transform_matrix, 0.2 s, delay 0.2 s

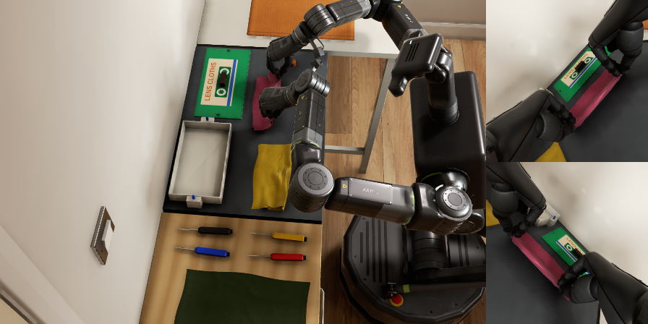R 533 -287 61, 7 1 -100, 97 23 7, 0, tips 15 39 125, 25 47 125, 7 47 125, -10 43 56, -22 42 51. L 538 -128 61, 6 -2 -100, -96 28 -7, 0, tips 15 -37 125, 23 -48 125, 6 -49 126, -10 -41 57, -21 -41 52. Base. Camera 463 919 1399, 9 -54 -84, -99 -11 -4
right matrix: -0.228 0.971 0.069 0.533 0.974 0.228 0.015 -0.287 -0.001 0.071 -0.997 0.061; gripper: 0.000; thumb: 0.015 0.039 0.125; index: 0.025 0.047 0.125; middle: 0.007 0.047 0.125; ring: -0.010 0.043 0.056; little: -0.022 0.042 0.051
left matrix: -0.285 -0.956 0.065 0.538 -0.959 0.284 -0.021 -0.128 0.002 -0.068 -0.998 0.061; gripper: 0.000; thumb: 0.015 -0.037 0.125; index: 0.023 -0.048 0.125; middle: 0.006 -0.049 0.126; ring: -0.010 -0.041 0.057; little: -0.021 -0.041 0.052
base: 0.000 0.000 0.000

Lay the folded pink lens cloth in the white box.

right matrix: -0.228 0.971 0.077 0.538 0.974 0.228 0.015 -0.287 -0.003 0.078 -0.997 0.068; thumb: 0.016 0.056 0.119; index: 0.021 0.040 0.121; middle: 0.005 0.040 0.121; ring: -0.010 0.043 0.055; little: -0.021 0.041 0.051
left matrix: -0.285 -0.956 0.072 0.542 -0.959 0.284 -0.021 -0.128 -0.001 -0.075 -0.997 0.068; thumb: 0.016 -0.056 0.119; index: 0.021 -0.040 0.122; middle: 0.005 -0.040 0.122; ring: -0.010 -0.044 0.055; little: -0.021 -0.042 0.051
